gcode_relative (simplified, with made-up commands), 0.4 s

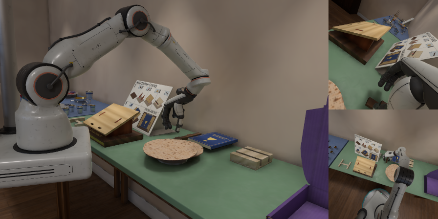R 596 358 81, -2 1 -100, -38 92 2, 44, tips 21 34 177, 34 100 178, 9 100 178, -14 57 94, -30 55 85. Base. Camera 169 -770 419, 31 93 -20, 95 -31 4

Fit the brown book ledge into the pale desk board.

G91 G1 X1.5 Y-0.1 Z-8.0 A-0.3 B0.2 C0.0 S44.3
